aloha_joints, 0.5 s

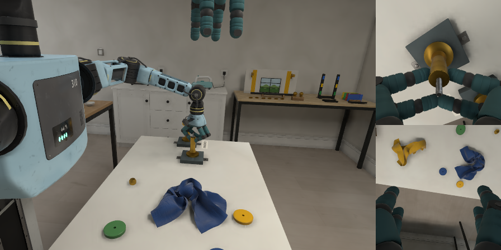R joints 156 22 -119 77 147 -107 -42, 396 -112 502, 0 0 -100, 0 100 0, 112, tips 19 -66 131, 19 66 131, -19 66 131, -19 -66 131. L joints 102 77 -118 91 -88 74 151, 451 457 78, 0 0 -100, -74 67 0, 16, tips 19 17 108, 19 -16 109, -19 -6 102, -19 6 102. Torso joints 690. Base. Camera 331 -474 475, 8 94 -32, 100 -8 3
[1.783, 1.340, -2.061, 1.594, -1.527, 1.285, 2.644, 0.15, 0.019, 0.017, 0.108, 0.019, -0.016, 0.109, -0.019, -0.006, 0.102, -0.019, 0.006, 0.102, 2.721, 0.376, -2.078, 1.343, 2.569, -1.859, -0.738, 1.00, 0.019, -0.066, 0.131, 0.019, 0.066, 0.131, -0.019, 0.066, 0.131, -0.019, -0.066, 0.131, 0.690, 0.000, 0.000, 0.000]

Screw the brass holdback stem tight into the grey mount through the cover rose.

[1.772, 1.309, -2.048, 1.632, -1.536, 1.286, 1.385, 0.01, 0.019, 0.003, 0.099, 0.019, 0.005, 0.092, -0.019, 0.001, 0.098, -0.019, -0.002, 0.098, 2.721, 0.377, -2.078, 1.345, 2.569, -1.859, -0.737, 1.00, 0.019, -0.066, 0.131, 0.019, 0.066, 0.131, -0.019, 0.066, 0.131, -0.019, -0.066, 0.131, 0.691, 0.000, 0.000, 0.000]
